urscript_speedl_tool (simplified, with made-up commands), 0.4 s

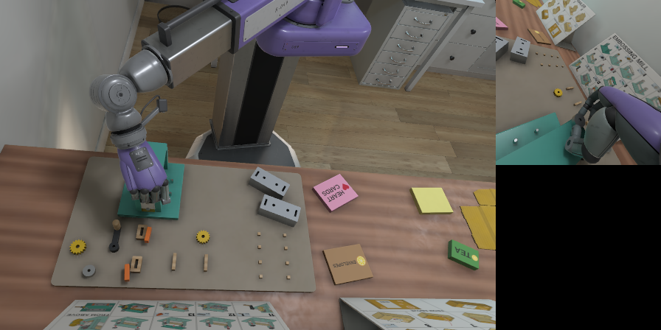R -88 655 370, 1 100 1, 57 1 -82, 4, tips 18 30 103, 18 64 105, 6 34 83, -8 30 75, -17 31 66. Base. Camera 766, 14 81 58, 98 -18 0

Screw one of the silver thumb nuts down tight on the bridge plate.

speedl(in_tool([0.004, -0.006, 0.002, 0.02, 0.00, 2.12]), a=5)
rq_move(255)
set_thumb([0.000, 0.000, 0.000])
set_index([-0.003, -0.001, 0.000])
set_middle([0.000, -0.004, -0.012])
set_ring([0.001, -0.003, -0.010])
set_little([-0.001, -0.002, -0.014])
set_base([0.000, 0.000, 0.000])
